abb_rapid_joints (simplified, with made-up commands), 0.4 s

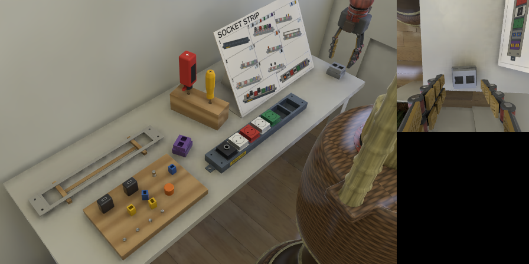R joints 35 32 34 81 0 33 -146, 533 -345 81, 1 0 -100, 93 37 0, 66. Torso joints 260. Base. Camera -268 649 879, 62 -31 -72, -44 -90 0
MoveAbsJ [34.6,32.2,33.9,80.5,0.2,32.7,-146.3], v10, fine, tool0;
g_MoveTo 66.3;
Set_torso [260.3];
Set_base [0.0,0.0,0.0];

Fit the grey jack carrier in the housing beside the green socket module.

MoveAbsJ [34.4,32.0,33.9,80.7,0.1,32.7,-146.2], v10, fine, tool0;
Set_base [-0.1,0.2,0.0];
